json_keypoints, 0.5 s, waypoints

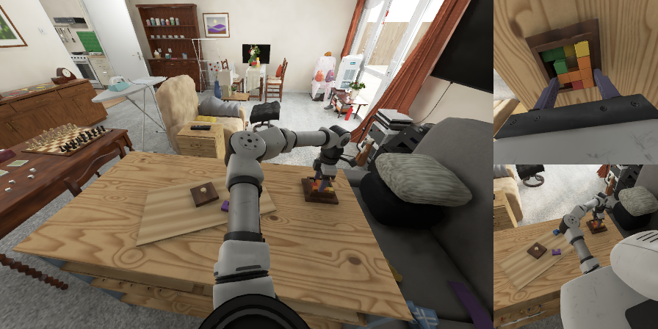R 785 -251 67, -1 0 -100, -100 2 1, 66. Base. Camera 256 9 573, 77 8 -63, 10 -99 0
{"arm": {"points": [786.0, -250.9, 187.1, 828.4, -251.3, 66.8, 742.0, -249.9, 67.4]}, "base": [0.0, 0.0, 0.000]}

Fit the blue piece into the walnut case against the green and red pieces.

{"arm": {"points": [793.3, -193.7, 217.4, 828.2, -201.9, 97.2, 757.8, -184.6, 97.5]}}
